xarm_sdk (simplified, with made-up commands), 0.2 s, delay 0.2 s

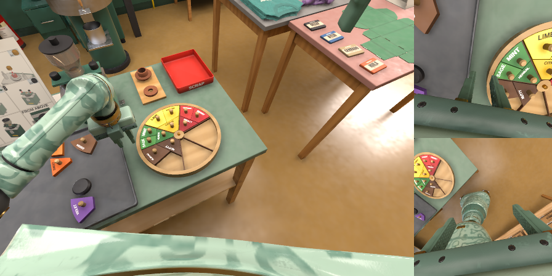R 362 -197 1285, 0 0 -100, 0 -100 0, 110. L 413 282 878, 0 -1 -100, 47 -88 1, 28. Base. Camera 122 5 1397, 53 4 -85, 8 -100 0
right.set_servo_cartesian([361.5, -197.3, 1285.0, -180.0, 0.2, 0.1])
right.set_gripper_position(850)
left.set_servo_cartesian([412.7, 281.6, 877.8, 179.2, 0.4, 28.1])
left.set_gripper_position(216)
base.move(0.0, 0.0, 0.0)

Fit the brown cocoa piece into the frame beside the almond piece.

right.set_servo_cartesian([361.6, -197.2, 1285.0, -180.0, 0.2, 0.1])
left.set_servo_cartesian([422.6, 379.5, 877.7, 179.4, 0.4, 68.9])
base.move(-0.1, 0.0, 0.0)
